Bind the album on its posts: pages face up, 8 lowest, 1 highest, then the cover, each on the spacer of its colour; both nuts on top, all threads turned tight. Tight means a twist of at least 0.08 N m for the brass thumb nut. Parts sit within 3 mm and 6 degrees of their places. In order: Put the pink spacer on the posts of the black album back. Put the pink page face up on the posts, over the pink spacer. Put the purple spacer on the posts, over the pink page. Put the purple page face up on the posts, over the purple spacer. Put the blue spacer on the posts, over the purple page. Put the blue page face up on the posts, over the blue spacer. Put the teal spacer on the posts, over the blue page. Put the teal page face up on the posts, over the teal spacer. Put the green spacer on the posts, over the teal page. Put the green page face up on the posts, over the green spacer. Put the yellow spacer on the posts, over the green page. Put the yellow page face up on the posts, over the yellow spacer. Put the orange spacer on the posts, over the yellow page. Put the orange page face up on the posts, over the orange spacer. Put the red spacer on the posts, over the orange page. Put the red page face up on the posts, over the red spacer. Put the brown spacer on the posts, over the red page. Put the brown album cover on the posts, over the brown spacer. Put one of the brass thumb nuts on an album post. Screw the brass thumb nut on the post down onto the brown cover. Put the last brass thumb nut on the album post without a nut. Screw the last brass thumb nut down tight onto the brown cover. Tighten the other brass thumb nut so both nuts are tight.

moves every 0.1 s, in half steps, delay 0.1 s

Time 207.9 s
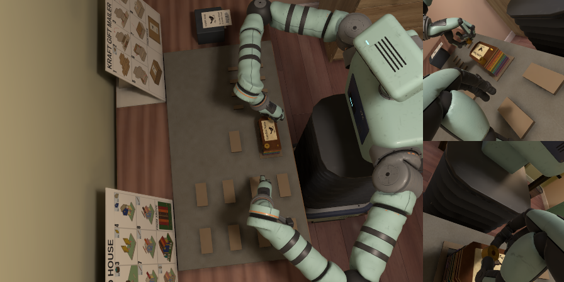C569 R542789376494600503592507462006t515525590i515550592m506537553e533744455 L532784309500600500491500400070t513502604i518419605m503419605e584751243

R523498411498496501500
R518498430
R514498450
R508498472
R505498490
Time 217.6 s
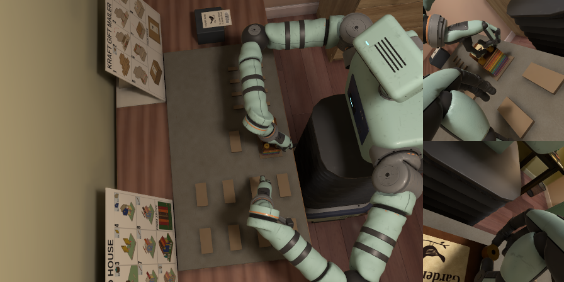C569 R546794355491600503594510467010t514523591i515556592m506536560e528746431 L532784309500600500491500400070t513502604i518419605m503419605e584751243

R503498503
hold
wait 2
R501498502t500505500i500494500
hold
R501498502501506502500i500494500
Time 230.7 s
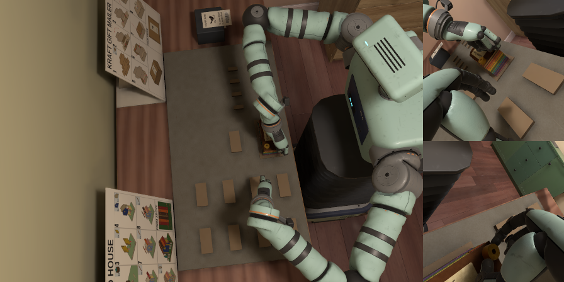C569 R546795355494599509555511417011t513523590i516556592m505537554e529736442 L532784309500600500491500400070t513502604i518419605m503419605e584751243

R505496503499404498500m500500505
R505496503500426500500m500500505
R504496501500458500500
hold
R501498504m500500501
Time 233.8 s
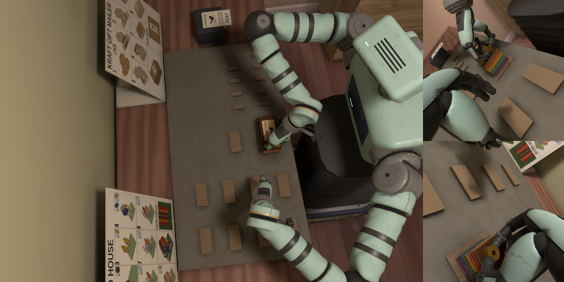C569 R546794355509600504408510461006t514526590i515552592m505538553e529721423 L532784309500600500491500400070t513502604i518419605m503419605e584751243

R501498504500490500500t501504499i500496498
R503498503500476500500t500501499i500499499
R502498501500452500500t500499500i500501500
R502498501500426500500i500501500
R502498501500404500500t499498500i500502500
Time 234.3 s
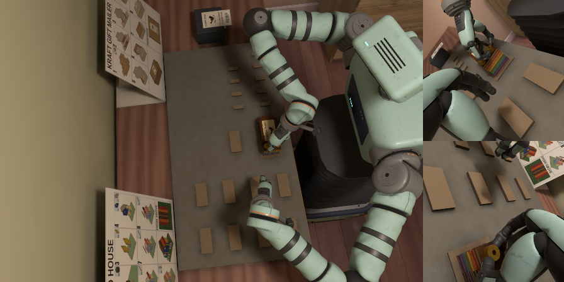C569 R547795355507600507423510437008t514525590i515553592m505538553e529725429 L532784309500600500491500400070t513502604i518419605m503419605e584751243

R502498501500390500500t499498500
R502498501499386498500i500501500
R502496499499386498500e505514524
R501496498499386498500
R502496499498386501500
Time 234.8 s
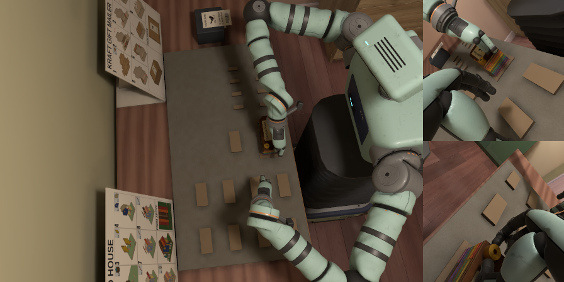C569 R546795355498599511515511402011t513523590i515555592m505538553e530731443 L532784309500600500491500400070t513502604i518419605m503419605e584751243

R504498499498384501500t501500500i500501500m500499503
R504498501500386500500m500499506
R504496501499404498500m500499506
R504496501499426498500m500500505
R505496503500458500500m500500504
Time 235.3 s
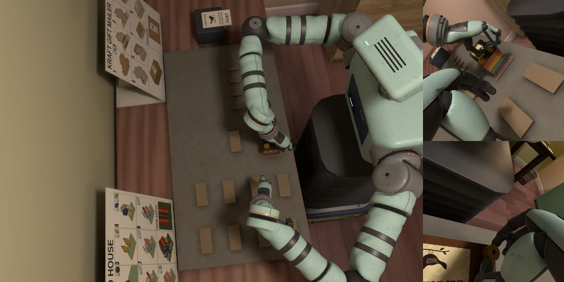C569 R546795355491600504590510458011t514523590i515556592m505536559e528739433 L532784309500600500491500400070t513502604i518419605m503419605e584751243

R503496503501486502500
hold
hold
Rt500503500i500497500
Rt500505500i500495500
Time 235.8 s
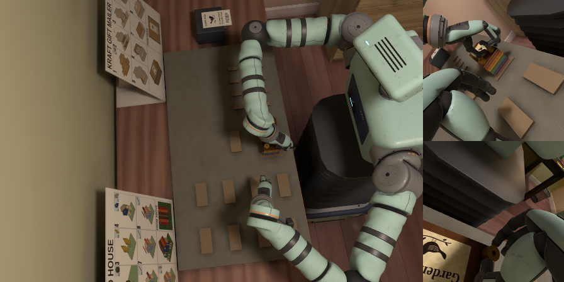C569 R547794355490599503595510470011t514523590i515556592m505536562e528740430 L532784309500600500491500400070t513502604i518419605m503419605e584751243

R501498502500506500500i500495500
R501498502500516500500t500498500i500495500
R502498501500538500500t500499499i500499499
R501498502500560500500t501502499i501497498m500500499
R499498504500580500500t501506498i501495497m500500497
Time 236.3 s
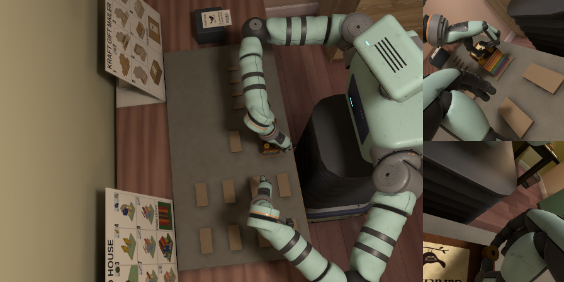C569 R546794355491599505586510450008t514524590i515552592m505536562e528740432 L532784309500600500491500400070t513502604i518419605m503419605e584751243

R499498504498592501500t501506498
R499498504498598501500t501506498i501493497m500500497
R501498504500600500500m500500497
R501498504500600500500
R501498504500598500500m500500497
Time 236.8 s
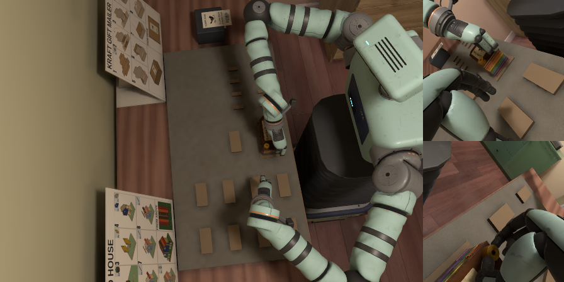C569 R546795355498599511516511402006t514526590i515552592m505537558e530731443 L532784309500600500491500400070t513502604i518419605m503419605e584751243

R503498503498598501500
R503498503499600502500
R503498503501600502500m500500498
R503498503500596500500
R503498503501582502500
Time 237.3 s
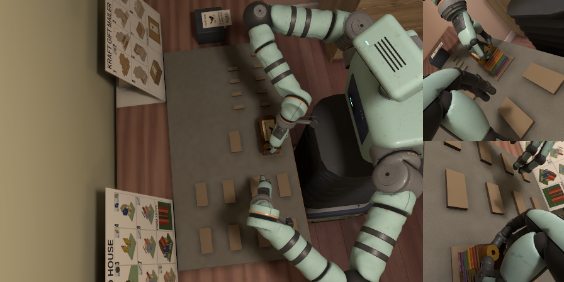C569 R546795356508599507430510429006t515526590i515552592m505537555e529726435 L532784309500600500491500400070t513502604i518419605m503419605e584751243

R503498503501564502500m500501499
R502498501501536502500
hold
R501498504
hold
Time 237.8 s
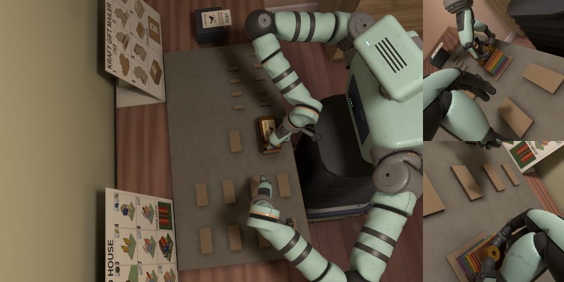C569 R547795355509600504409509461007t513526590i515552592m505537553e530720423 L532784309500600500491500400070t513502604i518419605m503419605e584751243

R501498504500502500500
R503498503500496500500t501503499i500497499
R503498503500486500500t499500500i500501500
R502498501500466500500t500499500
R502498501500438500500t500498500i500502500
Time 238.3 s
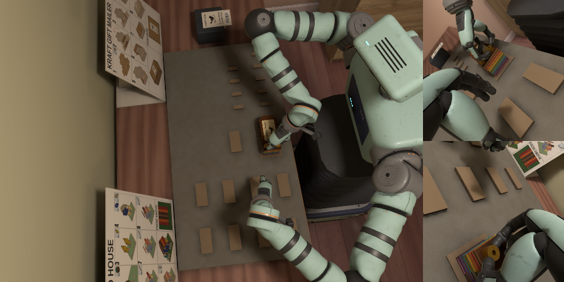C569 R547795355508600504412509453007t513525590i515553592m505538553e529720424 L532784309500600500491500400070t513502604i518419605m503419605e584751243

R502498501500414500500t500497500i500502500
R501498502500396500500i500502500
R501498502500390500500t500499500
R502498499499390498500t500501500
R501496498499388498500i499501500m500499503e501514510
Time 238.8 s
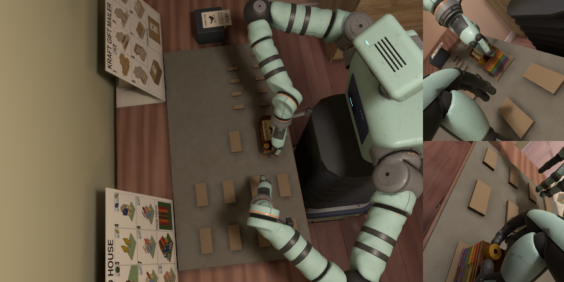C569 R546795356501599511482511402011t513522590i515555592m505538553e530728441 L532784309500600500491500400070t513502604i518419605m503419605e584751243

R501496498500388500500
R502496499500386500500t501500500m500500505
R504496501499384498500i500500499m500500505
R506496500498392499500m500500505
R504496501498412499500
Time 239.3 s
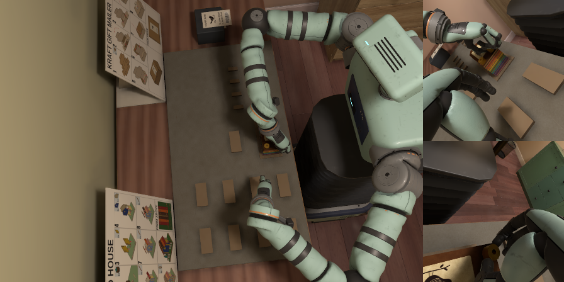C569 R546795355492599507577510437010t514523590i514556592m505537559e528735437 L532784309500600500491500400070t513502604i518419605m503419605e584751243

R504498501500438500500m500500502
R505498503501470502500
Rm500500501
hold
hold
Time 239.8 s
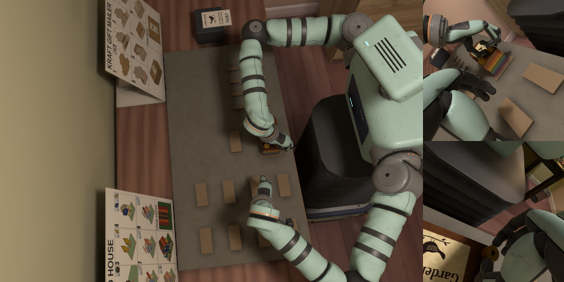C569 R547795355490599503595510470011t514523590i514556591m505536562e528739430 L532784309500600500491500400070t513502604i518419605m503419605e584751243

hold
R501498502t500502500i500498500
R501498502500502500500t501505500i501495500
R501498502500506500500
R501498502500516500500t500499500i500495500
R501498502500538500500t500499499i500499499
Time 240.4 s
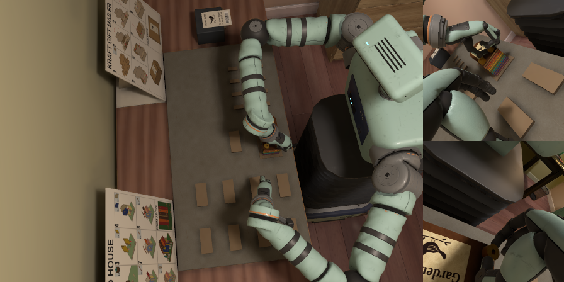C569 R546795355490599503593510466006t514526591i515552592m505536562e528739430 L532784309500600500491500400070t513502604i518419605m503419605e584751243

R501498502500560500500t500502498i500497498m500500499
R501498502500580500500t501506498i501496498m500500497
R499496502500592500500t501506498i501495498
R499496504498598501500t501506498m500500497
R501498504498598501500i501494498m500500497
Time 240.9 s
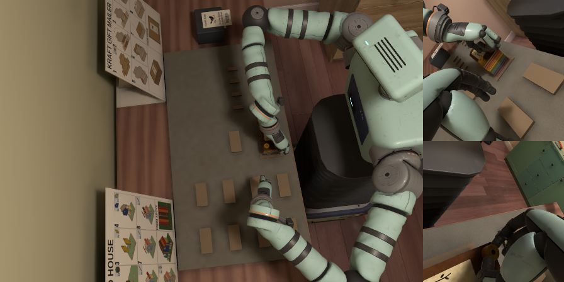C569 R546795355495599510550511414006t514526590i515552591m505537560e529734439 L532784309500600500491500400070t513502604i518419605m503419605e584751243

R501498504500598500500
R503498503500598500500m500500497
R503498503500598500500
R503498503499600502500
R503498503499600502500m500500498
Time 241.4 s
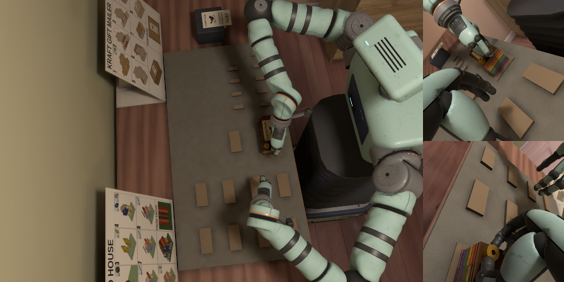C569 R546795355505599510461511409006t514526590i515552591m505537555e530725440 L532784309500600500491500400070t513502604i518419605m503419605e584751243

R503496503501596502500
R502496501501582502500
R502498501501564502500i501494497m500501499
R503498503501536502500
hold
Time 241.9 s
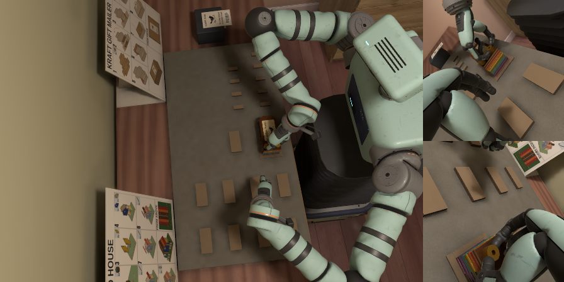C569 R546795355509600503409510459006t513526590i515552592m505537553e530719424 L532784309500600500491500400070t513502604i518419605m503419605e584751243

hold
hold
R503498503500492500500t501503499i500497498
R502498501500478500500t500499500i499500500
R502498501500452500500i500501500
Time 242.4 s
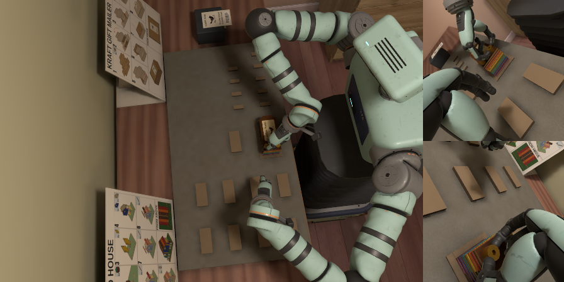C569 R546795355508600504411509456007t513526590i515552592m505538553e530718423 L532784309500600500491500400070t513502604i518419605m503419605e584751243

R502498501502424499500t500498500i501502500
R502498501502404499500t500498500i501502500
R500498500499392498500t500499500
R500496500498390499500i500501500
R502496499498394499500i499502500m500500501
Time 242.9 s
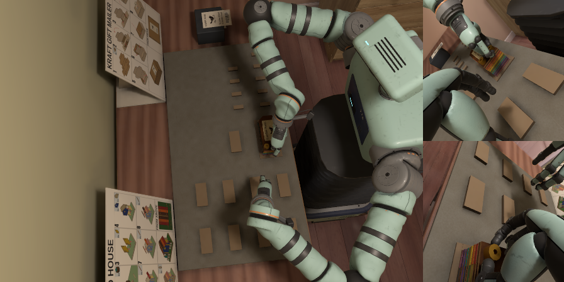C569 R546795356503599511471511405010t513523590i516555592m505538553e529726439 L532784309500600500491500400070t513502604i518419605m503419605e584751243

R502496499500394500500i499501500m500499504
R501496498500392500500t501500500m500500505
R504496499499388498500m500500505
R504496501498386499500m500500505
R504496501498398499500
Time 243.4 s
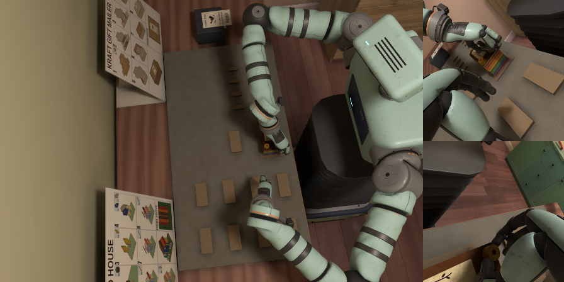C569 R546795355493599508567511426011t514523590i515556592m505537559e529731439 L532784309500600500491500400070t513502604i518419605m503419605e584751243

R504498501500418500500m500500503
R505498503500450500500
R503496503500480500500
hold
hold
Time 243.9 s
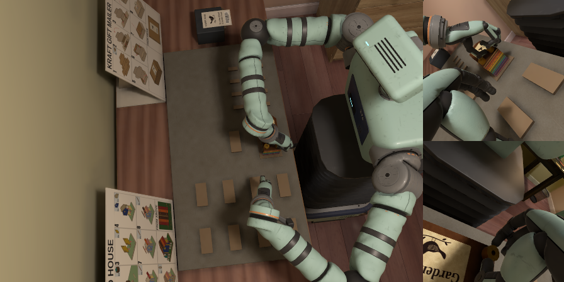C569 R547795355491600503595509470011t514523590i515556592m505537562e528737429 L532784309500600500491500400070t513502604i518419605m503419605e584751243

R502498501
hold
Rt501504500i500496500
Rt501505500i500495500
R501498502501502502500t500499500i500495500
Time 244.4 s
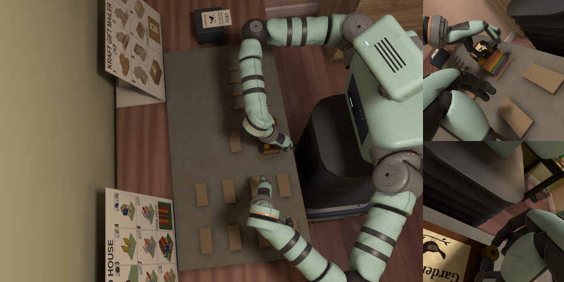C569 R547795355491600503595510469009t514524590i515554592m505537562e528737429 L532784309500600500491500400070t513502604i518419605m503419605e584751243

R502498501501508502500t500498500i500499500
R503498503500520500500t500501499i500498498m500500499
R501498504500542500500t501504499i501497498m500500497
R501498502498564501500i500498499
R499498502498582501500m500500497e505472544
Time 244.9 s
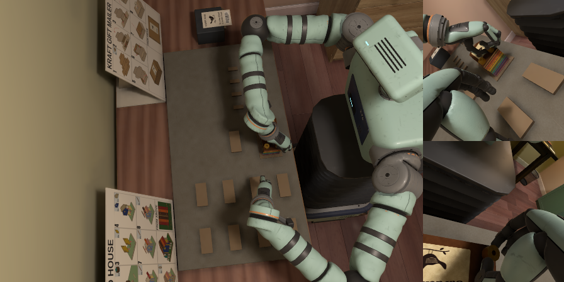C569 R546795355491599506585511448008t514524590i515552591m506537560e528736432 L532784309500600500491500400070t513502604i518419605m503419605e584751243

R499496502500594500500i500497499m500500497
R501496502500598500500t500503499
R501498504498598501500t500504498i501496498m500500497
R501498504498598501500i501495498e507464504
R501496504500598500500t501505498m500500498
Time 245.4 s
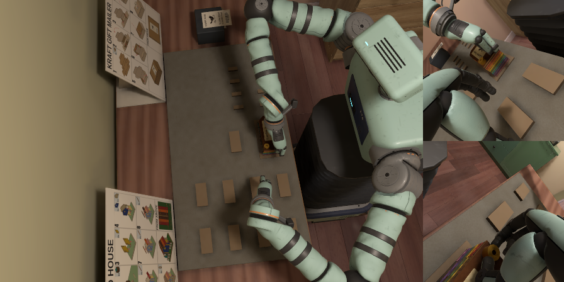C569 R546795355499599511512511401006t514526590i515552591m506537556e530724441 L532784309500600500491500400070t513502604i518419605m503419605e584751243

R501496504500600500500i501494498m500500498
R501498504499600502500m500500498
R501496502499600502500t501506498
R502496501501594502500m500501499
R502496501501578502500
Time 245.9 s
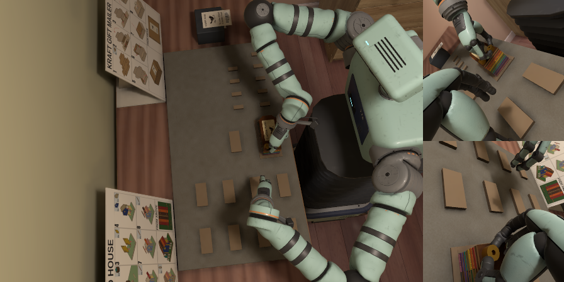C569 R546795355508599506427510432006t515526590i515551592m506537554e530721433 L532784309500600500491500400070t513502604i518419605m503419605e584751243

R503496503501558502500
R501496504502532501500
R501498502
hold
hold
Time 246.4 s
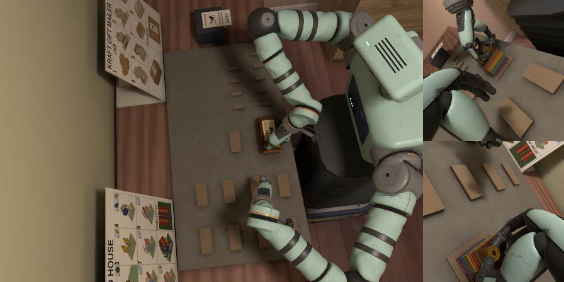C569 R546795355509600504408510461006t514526590i515552592m506538553e531715421 L532784309500600500491500400070t513502604i518419605m503419605e584751243

R501498504500492500500t501504498i500496498
R503498503500478500500t500501500i500499500
R502498501499452498500t500499500i500501500
R502498501499424498500t499498500i500502500
R502498501500404500500t499498500i500502500
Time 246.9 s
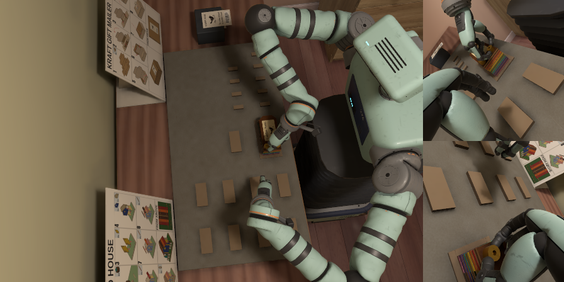C569 R547795355508599506422510438008t514525591i515553593m506538553e530718426 L532784309500600500491500400070t513502604i518419605m503419605e584751243

R502498501500392500500t499497500i500502499e505516563
R502498499500392500500t500498500i500502500
R502496499498396499500t501500500i500502500
R499496498498398499500i500502500m500499502e498528513
R499496498500398500500m500499503e490562501
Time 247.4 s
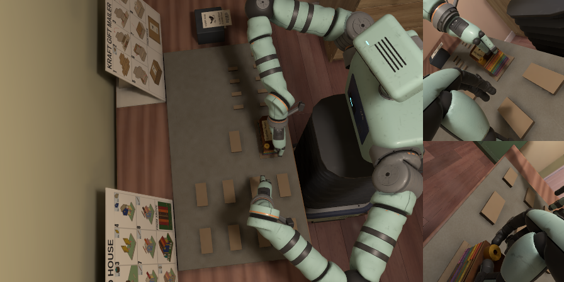C569 R546795355498599511509511401012t514523591i515556592m506538553e530722440 L532784309500600500491500400070t513502604i518419605m503419605e584751243

R504498501500394500500m500499505
R505498503499388498500i499499500m500500505
R504496501499394498500m500500505
R506496500500412500500m500500504
R506496500500442500500
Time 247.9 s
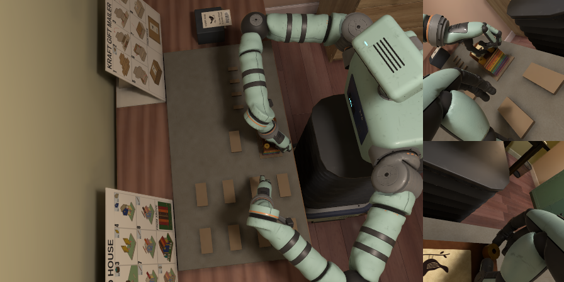C569 R546795355491600505587510453011t514523591i514556592m506537560e528736434 L532784309500600500491500400070t513502604i518419605m503419605e584751243

R502498501500476500500
hold
R501498504
hold
hold
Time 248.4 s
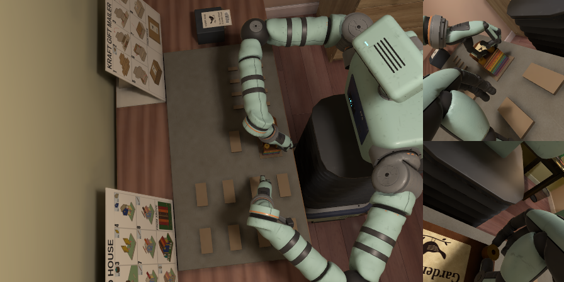C569 R547795355491600503595510469010t514523591i514556592m506537562e528737429 L532784309500600500491500400070t513502604i518419605m503419605e584751243

Rt500502500i500497500
R503498503t501504500i501495500
R501498504500506500500i501495500
R501498504500516500500t500499500i501495500
R503498503500538500500t500499499i500498499
R501498502499560502500t500502498i500496497m500500499
R499498502499580502500t501506497i501495497m500500497e507474542
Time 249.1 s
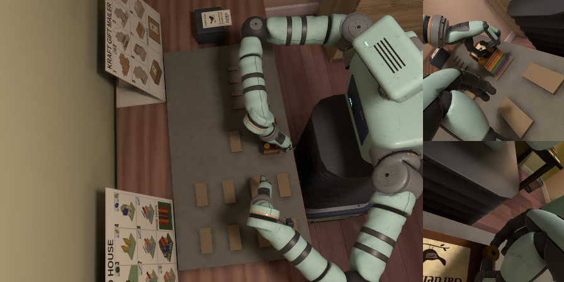C569 R547795355491599505589510455008t514524591i515551592m506537562e528737432 L532784309500600500491500400070t513502604i518419605m503419605e584751243

R499496502500594500500
R499496504500598500500m500500497
R501496504498598501500i501494497m500500497
R501496504498598501500
R501496504498598501500m500500497
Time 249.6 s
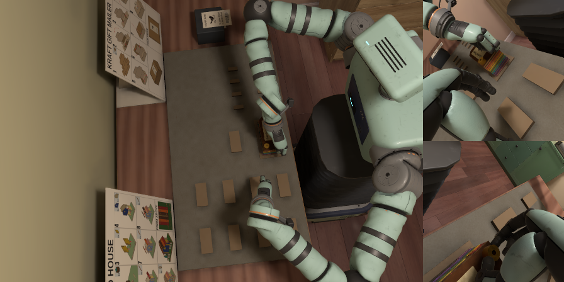C569 R546795355497599511524511404006t514525590i515552592m506537558e530725441 L532784309500600500491500400070t513502604i518419605m503419605e584751243

R501496504498600501500
R501496504498600501500
R503496503498600501500m500500498
R502496501501596502500
R502496501501582502500
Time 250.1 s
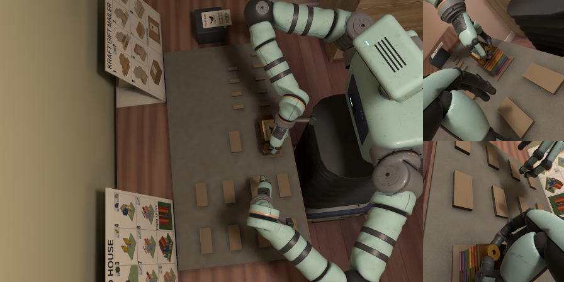C569 R546795356507599508437510423006t515525590i515552592m506537555e530721433 L532784309500600500491500400070t513502604i518419605m503419605e584751243

R502496501501564502500m500501499
R502496501501536502500
hold
hold
R501496504500502500500
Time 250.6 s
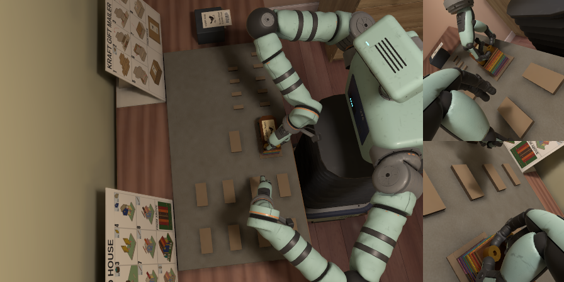C569 R546795355509600504409510461007t514526590i516552592m506538553e531715421 L532784309500600500491500400070t513502604i518419605m503419605e584751243

hold
hold
R503498503498490501500t501503499i500496498
R503498503498476501500t500501500i500499500
R502496501500452500500t500499500i500501500
